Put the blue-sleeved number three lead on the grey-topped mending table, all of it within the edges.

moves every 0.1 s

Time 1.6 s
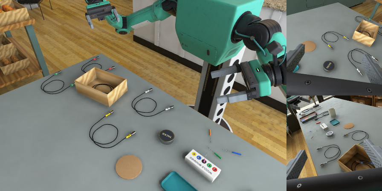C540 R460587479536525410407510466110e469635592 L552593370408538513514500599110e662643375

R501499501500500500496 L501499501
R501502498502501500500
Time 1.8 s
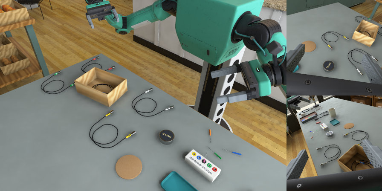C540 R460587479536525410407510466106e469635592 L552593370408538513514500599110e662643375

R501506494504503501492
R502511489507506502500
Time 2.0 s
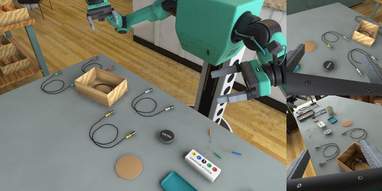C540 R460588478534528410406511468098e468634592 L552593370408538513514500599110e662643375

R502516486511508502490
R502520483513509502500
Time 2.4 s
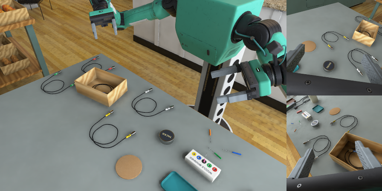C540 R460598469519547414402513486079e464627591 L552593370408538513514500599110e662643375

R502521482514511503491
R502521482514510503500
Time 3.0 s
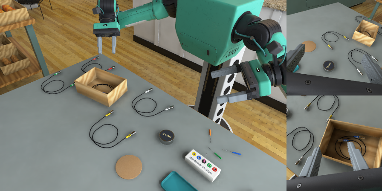C540 R461612457499571430401509510051e455623573 L552593370408538513514500599110e662642375

R503520483514510502492
R502519484513510502500
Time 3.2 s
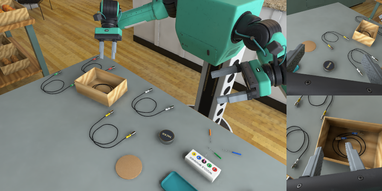C540 R461618452492580441402506521043e453622565 L552593370408538513514500599110e662642375

R502517486512509502497
R502513490510507502500
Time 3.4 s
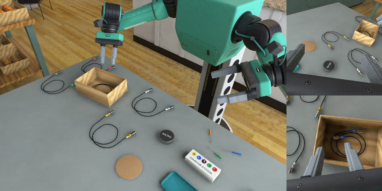C540 R462621449487585449404502528040e451622557 L552593370408538513514500599110e662643375

R502509493507505502500
R502505497504503501500
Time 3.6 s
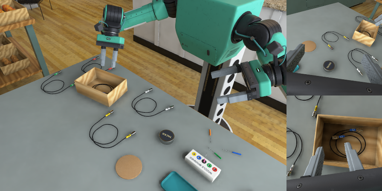C540 R462623447485587453405500531040e451621552 L552593370408538513514500599110e662643375

hold
R500500501
hold
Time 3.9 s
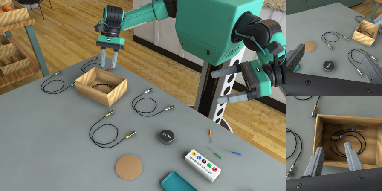C540 R462623447484587454405500531040e451621551 L552593370408538513514500599110e662643375

hold
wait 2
R501499503
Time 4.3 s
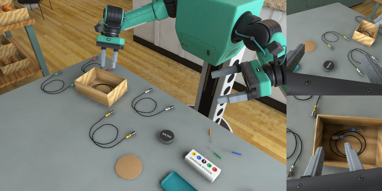C540 R462623447484587454405500531040e451621551 L552593370408538513514500599110e662643375

hold
R500499502
hold
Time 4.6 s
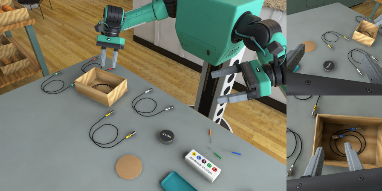C540 R462623447484587454405500531040e451621551 L552593370408538513514500599110e662643375

hold
R502507500502500499500
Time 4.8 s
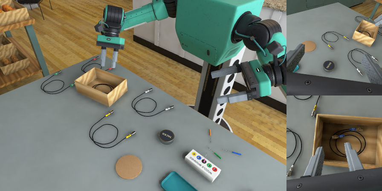C540 R462624447485587454405500531040e451621551 L552593370408538513514500599110e662643375

R503517499506500498497
R504527498509500497500
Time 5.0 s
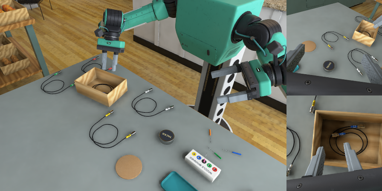C540 R463629447487590459405500531037e451622550 L552593370408538513514500599110e662643375

R505533497511500497500
R505535497512500497500
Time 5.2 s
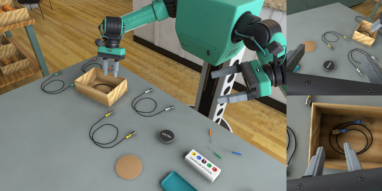C540 R464637446489594467405500531037e451624547 L552593370408538513514500599110e662643375

R504534498511500497500
R503532499507500498500
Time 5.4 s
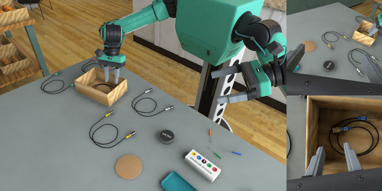C540 R464645445491596475405500531037e452626544 L552593370408538513514500599110e662643375

R502529499
R500523499 L500499502
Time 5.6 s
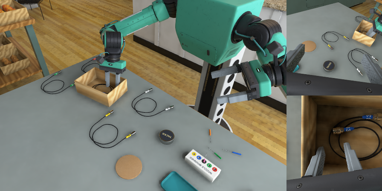C540 R465650444492597476405500531037e453628544 L552593370408538513514500599110e662643375

R500516500
R500508501
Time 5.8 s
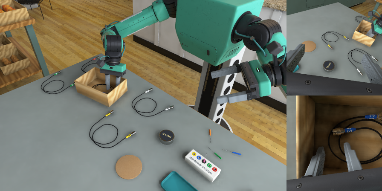C540 R465654444492597476405500531037e454630545 L552593370408538513514500599110e662643375

R500502501
hold
hold
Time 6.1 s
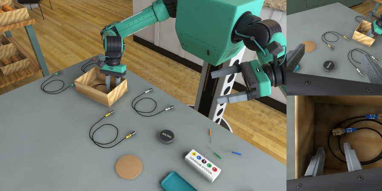C540 R464654444492597475405500531037e454630545 L552593370408538513514500599110e662643375

hold
R500501501
R500504501
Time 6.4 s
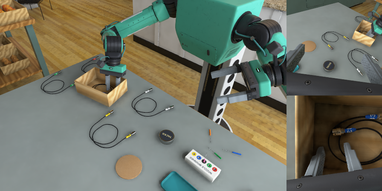C540 R464655444491597475405500531037e454630545 L552593370408538513514500599110e662643375

R500505501
R500505502
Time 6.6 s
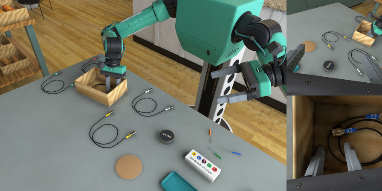C540 R464656444492597475405500531037e455631545 L552593370408538513514500599110e662643375

R500499501
hold
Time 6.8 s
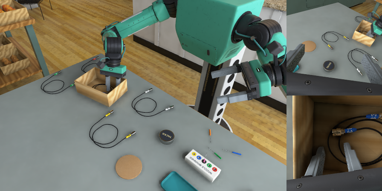C540 R464656444492597475405500531037e455631545 L552593370408538513514500599110e662643375

hold
hold
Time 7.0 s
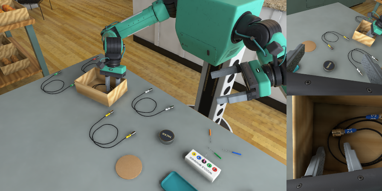C540 R464656444492597475405500531037e455631545 L552593370408538513514500599110e662643375

hold
hold
R501499502500500500463
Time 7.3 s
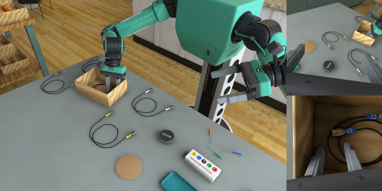C540 R464656444492597475405500531037e455631545 L552593370408538513514500599110e662643375

hold
hold
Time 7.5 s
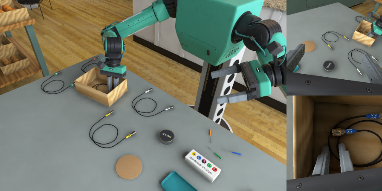C540 R464656444492597476405500531008e454631545 L552593370408538513514500599110e662643375

R500500501
hold
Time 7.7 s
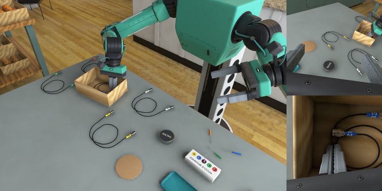C540 R464656444492597476405500531002e455631545 L552593370408538513514500599110e662643375

hold
R498490501
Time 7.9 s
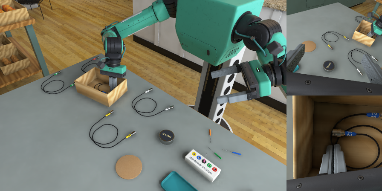C540 R464656444492597476405500531002e455631545 L552593370408538513514500599110e662643375

R496478501500500500504
R495466501498501500500
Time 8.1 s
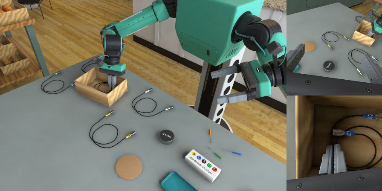C540 R464651444492597476405500531003e454629544 L552593370408538513514500599110e662643375

R494458502495501501500
R494453502493501503500
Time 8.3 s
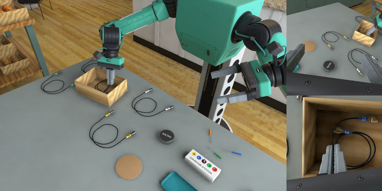C540 R462642444491596472405500532003e452625544 L552593370408538513514500599110e662643375

R495450502490502503500
R495450502489502503500
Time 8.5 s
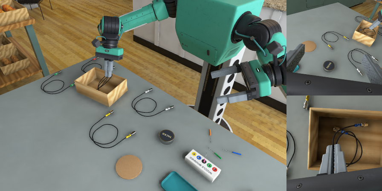C540 R461631444488593466406500534003e451621545 L552593370408538513514500599110e662643375

R494450502490502504500
R494450502492503503500
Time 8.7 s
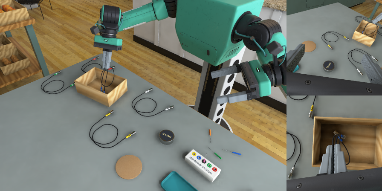C540 R460620445484590459406500535003e449617546 L552593370408538513514500599110e662643375

R494450502493503502500
R494450502495504502500e492467499
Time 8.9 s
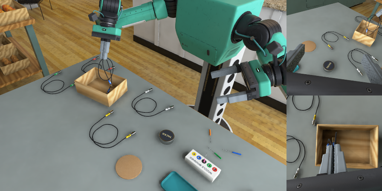C540 R459612445482588455407500537003e448613545 L552593370408538513514500599110e662643375

R494450503496504502500e492460499
R494450503496504502500e494457500
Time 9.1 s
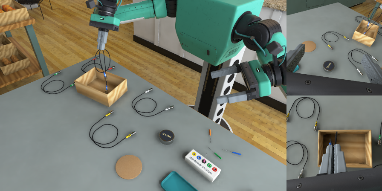C540 R457598445479585453408500540003e446603545 L552593370408538513514500599110e662643375

R494451503497505501500e496458499
R495453503497504501500e497460502
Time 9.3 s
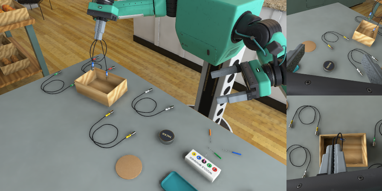C540 R456587446476584452410500544003e445594545 L552593370408538513514500599110e662642375

R496459503497503501500e499467502
R496468502497503501500e500479499
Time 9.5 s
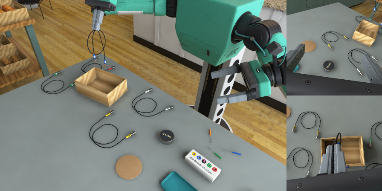C540 R455578446474583450411500546003e445586546 L552593370408538513514500599110e662643375

R498479501498502501500
R499490502
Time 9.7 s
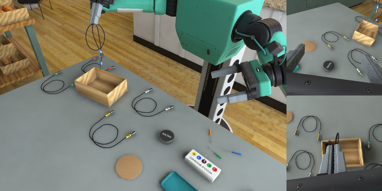C540 R454573446473582449412500547003e445583545 L552593370408538513514500599110e662642376

hold
R500499501
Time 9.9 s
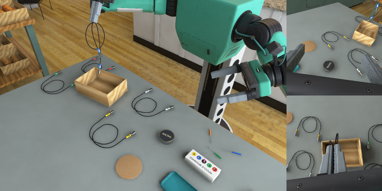C540 R454573446473582450412500547003e445583545 L552593370408538513514500599110e662642376

hold
hold
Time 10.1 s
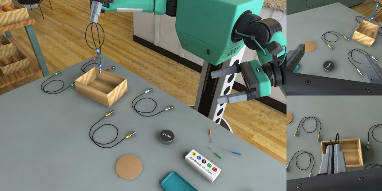C540 R454573446473582449412500547003e445583545 L552593370408538513514500599110e662642376

R491498497500502500500
R480498491500503500500
